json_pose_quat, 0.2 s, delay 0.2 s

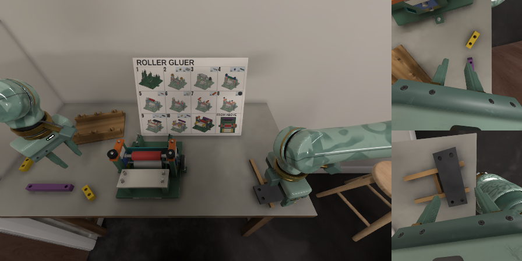R 351 -236 76, 3 -18 -98, -99 -15 0, 74. L 418 362 131, 0 0 -100, -89 45 0, 35. Base. Head 0 49. Camera 167 0 535, 66 0 -75, 0 -100 0
{"right": {"position": [0.351, -0.236, 0.076], "rotation": [0.059, 0.756, -0.649, 0.069], "gripper": 0.074}, "left": {"position": [0.418, 0.362, 0.131], "rotation": [0.001, 0.525, -0.851, 0.000], "gripper": 0.035}, "base": [0.000, 0.000, 0.000], "head": [-0.002, 0.849]}

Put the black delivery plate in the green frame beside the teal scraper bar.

{"right": {"position": [0.362, -0.262, 0.059], "rotation": [0.067, 0.757, -0.646, 0.076]}, "left": {"position": [0.418, 0.362, 0.130], "rotation": [0.001, 0.525, -0.851, -0.001]}}
